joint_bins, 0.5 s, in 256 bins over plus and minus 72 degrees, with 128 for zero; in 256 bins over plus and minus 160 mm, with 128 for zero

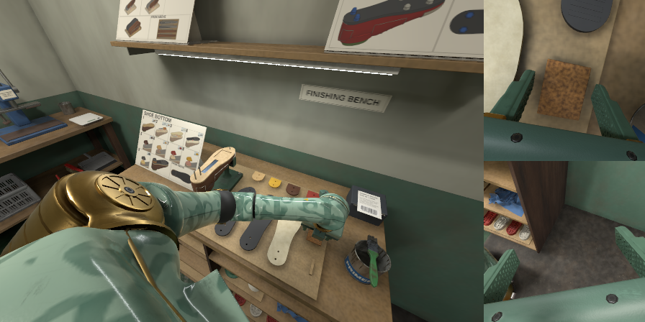R joints -45 49 28 106 125 -53 98, 310 -425 66, 60 53 -61, 77 -60 24, 110. L joints 45 24 -54 89 61 -108 -77, 528 173 37, 30 12 -95, 38 -93 0, 66. Torso joints 364. Base. Head 52 37. Camera 110 68 615, 49 62 -61, 78 -62 0

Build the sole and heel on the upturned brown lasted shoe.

128 128 128 128 128 128 128 255 128 128 128 128 128 128 128 80 128 128 128 128 128 128
